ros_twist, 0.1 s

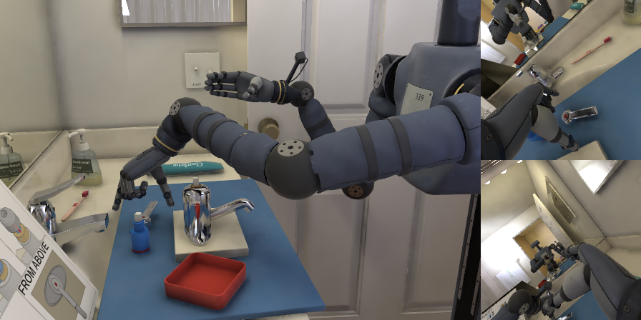R 494 -227 290, 62 78 -5, 75 -58 30, 96, tips 15 -12 123, 21 106 124, 4 106 125, -13 107 122, -28 104 102. L 683 -25 68, -1 0 -100, -99 -14 1, 71, tips 15 11 123, 16 -106 124, 6 -44 77, -10 -40 66, -21 -39 60. Base. Camera 493 870 453, -2 -95 -31, -100 3 -1

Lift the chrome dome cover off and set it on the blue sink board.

right_twist: {linear: {x: 0.000, y: 0.000, z: 0.000}, angular: {x: 0.00, y: 0.00, z: 0.00}}
right_gripper: {position: 0.096}
right_thumb: {thumb_x: 0.000, thumb_y: 0.000, thumb_z: 0.000}
right_index: {index_x: 0.000, index_y: 0.000, index_z: 0.000}
right_middle: {middle_x: 0.000, middle_y: 0.000, middle_z: 0.000}
right_ring: {ring_x: 0.000, ring_y: 0.000, ring_z: 0.000}
right_little: {little_x: 0.000, little_y: 0.000, little_z: 0.000}
left_twist: {linear: {x: 0.000, y: 0.000, z: 0.000}, angular: {x: 0.00, y: 0.00, z: 0.00}}
left_gripper: {position: 0.072}
left_thumb: {thumb_x: 0.000, thumb_y: 0.000, thumb_z: 0.000}
left_index: {index_x: 0.000, index_y: 0.000, index_z: 0.000}
left_middle: {middle_x: 0.000, middle_y: 0.000, middle_z: 0.000}
left_ring: {ring_x: 0.000, ring_y: 0.000, ring_z: 0.000}
left_little: {little_x: 0.000, little_y: 0.000, little_z: 0.000}
cmd_vel: {linear: {x: 0.000, y: 0.000}, angular: {z: 0.00}}
